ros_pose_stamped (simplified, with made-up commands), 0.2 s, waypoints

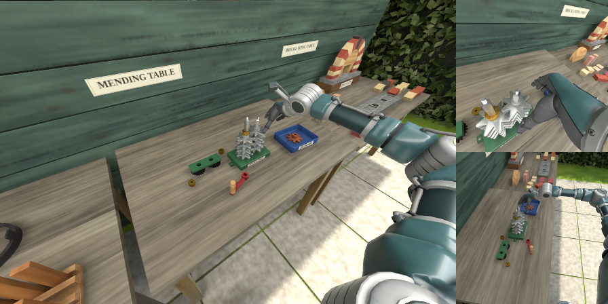R 618 -417 192, 30 34 -89, 78 -62 3, 95, tips 15 -10 124, 21 100 126, 4 101 125, -12 100 122, -28 96 107. Base. Head -23 42. Camera 130 -38 573, 68 -28 -68, -39 -92 0
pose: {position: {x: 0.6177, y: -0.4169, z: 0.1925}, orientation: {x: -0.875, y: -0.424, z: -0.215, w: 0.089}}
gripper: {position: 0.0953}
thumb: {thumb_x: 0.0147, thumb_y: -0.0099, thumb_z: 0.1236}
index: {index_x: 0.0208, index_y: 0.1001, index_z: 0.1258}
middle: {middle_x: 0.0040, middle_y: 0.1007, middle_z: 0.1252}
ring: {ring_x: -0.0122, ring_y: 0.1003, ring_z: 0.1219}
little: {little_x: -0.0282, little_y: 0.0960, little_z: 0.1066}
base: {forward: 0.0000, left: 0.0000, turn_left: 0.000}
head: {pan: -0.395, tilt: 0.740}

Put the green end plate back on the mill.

pose: {position: {x: 0.6187, y: -0.4098, z: 0.2234}, orientation: {x: -0.876, y: -0.420, z: -0.218, w: 0.088}}
gripper: {position: 0.0749}
thumb: {thumb_x: 0.0147, thumb_y: 0.0030, thumb_z: 0.1246}
index: {index_x: 0.0208, index_y: 0.0901, index_z: 0.1258}
middle: {middle_x: 0.0040, middle_y: 0.0907, middle_z: 0.1252}
ring: {ring_x: -0.0122, ring_y: 0.0903, ring_z: 0.1219}
little: {little_x: -0.0276, little_y: 0.0929, little_z: 0.1073}
base: {forward: 0.0002, left: -0.0001, turn_left: 0.000}
head: {pan: -0.403, tilt: 0.739}
